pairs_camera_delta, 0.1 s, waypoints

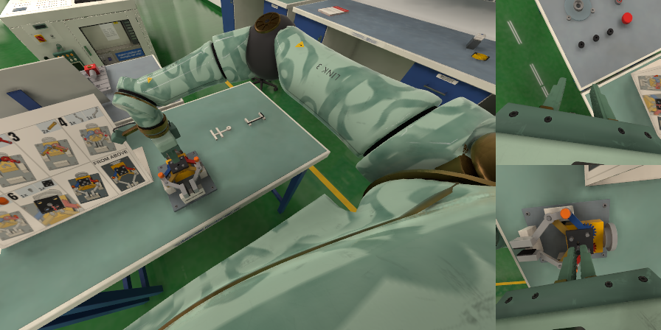R -235 -24 525, 0 56 83, -63 -65 43, 9. L -623 328 138, -45 45 77, 11 -83 54, 44. Base. Camera 528, 0 -55 -83

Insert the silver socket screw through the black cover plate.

R: position x=-1 y=+4 z=+6 rotation rx=+0.0 ry=+0.0 rz=+0.1 grip=-9 | L: position x=+0 y=-1 z=+0 rotation rx=-0.1 ry=+0.2 rz=+0.2 | base forward=+0 left=+0 turn_left=+0.0
